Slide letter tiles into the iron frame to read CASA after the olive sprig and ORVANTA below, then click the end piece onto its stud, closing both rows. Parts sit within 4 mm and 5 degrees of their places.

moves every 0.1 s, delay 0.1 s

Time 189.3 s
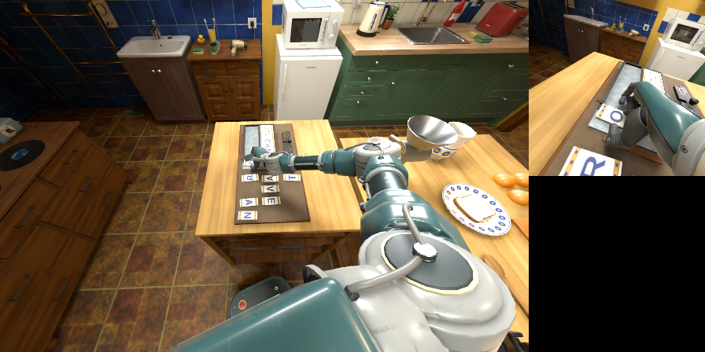C556 R483665382454588512495484599027t516518607i516576607m507544574r490542563l479539559e569585319 E478556

R498500527r500499501
R499499521t499500500r500499501
R500499513r500499501
R500495504
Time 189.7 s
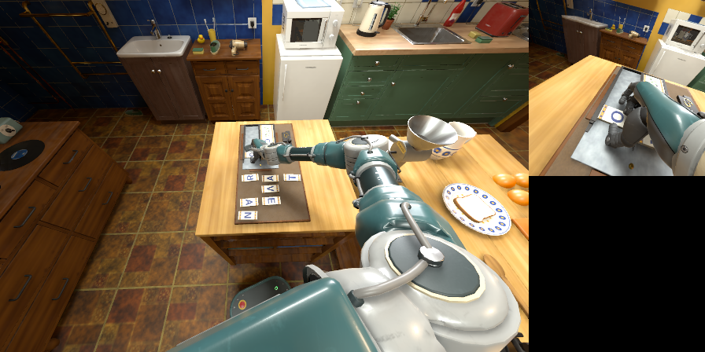C556 R482665394454588513495483598027t517518607i516576607m507544574r490541565l478539560e562583322 E478556

R500490496501498500500
R500484490502491498500
R499483485503482497500
R499487483504475496500
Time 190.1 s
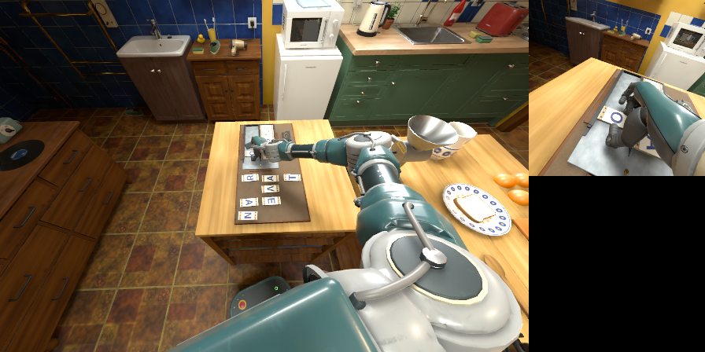C556 R482661394455588511489482598027t516518607i516576607m507544574r490540566l478539560e564580323 E478556

R499493483506470496500
R499495483507468496500
R500496483507468497500
R499496483506468498500
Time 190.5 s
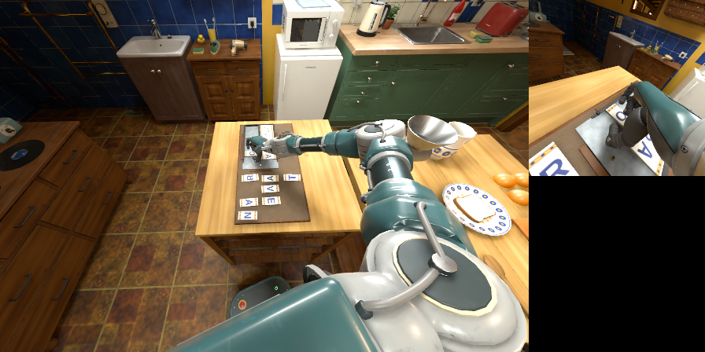C556 R482657388457590502455477586027t516518607i516576607m507544574r490540566l478539560e568573324 E478556

R499497484506467498500
R498497485505467497500
R498498485504467497500
R498498485504467497500
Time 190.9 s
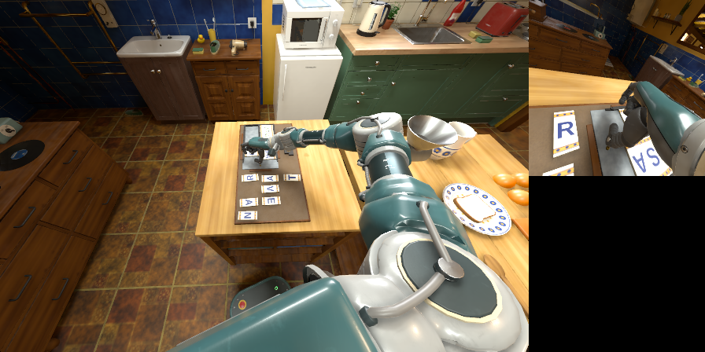C556 R482656381462592490419472552027t516518607i516576607m507544574r490540566l478539560e564571326 E478556

R498499486504467497500
R498499486504467497500
R498500486504467497500
R498500486504467496500
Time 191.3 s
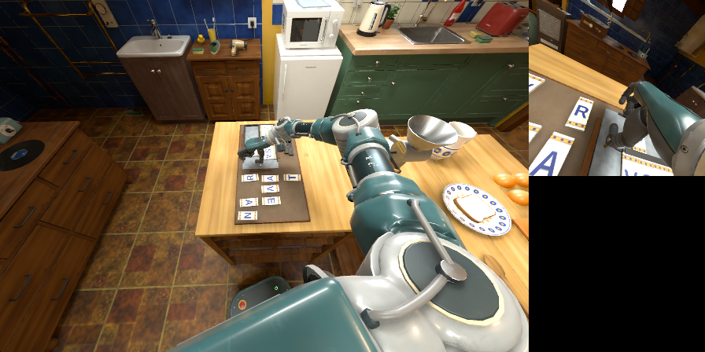C556 R482656374475595479403474499027t516518607i516576607m507544574r490540566l478539560e552572329 E478556

R498501486504467496500
R498501486505467496500
R498502486506467497500
R498501486507467498500
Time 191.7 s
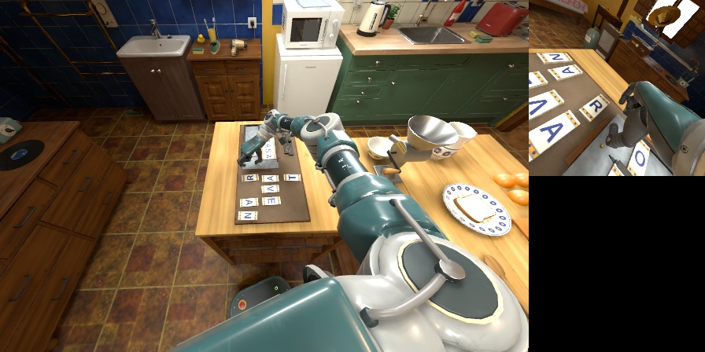C556 R483657369491597478415480452027t516518607i516576607m507544574r490540566l478539560e534576329 E478556

R498501484507467498500e453512487
R499501484507466498500e461508487
R498502484507466499500e479499495
R499502484507467501500e502487506
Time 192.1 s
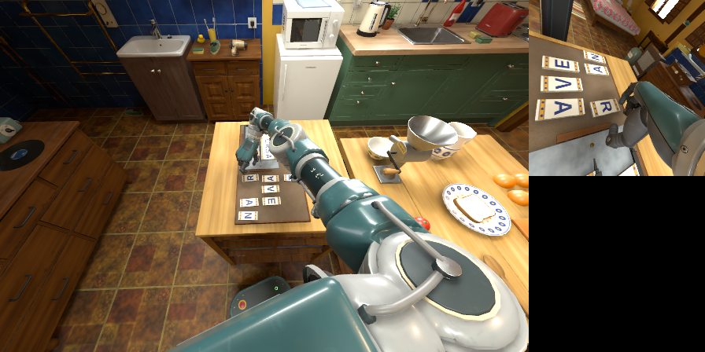C556 R483658366500599485443488419027t516518607i516576607m507544574r490540566l478539560e515580325 E478556

R501501486506467502500e509481508
R501501487506470502500e507487508
R499502488505476502500e506493505
R499503492503484502500
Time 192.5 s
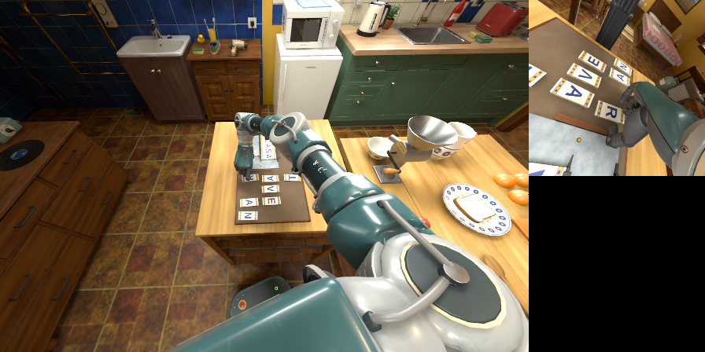C556 R483659361503600497495497400027t516518607i516576607m507544574r490540566l478539560e518573328 E478556

R500507495501491501500
R499505497
hold
R500499497500500500500
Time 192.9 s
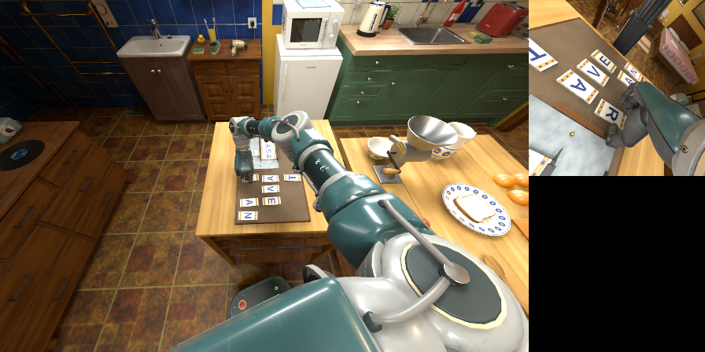C556 R483661359501600500511499401027t516518607i516576607m507544574r490540566l478539560e518573328 E478556

hold
hold
hold
hold
R500502497
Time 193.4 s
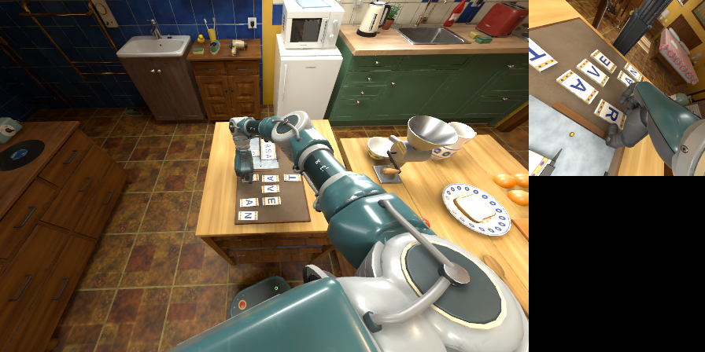C556 R483661359501600499511499401027t516518607i516576607m507544574r490540566l478539560e518573328 E478556

R500506496
R500510496
R500511496
R500510497
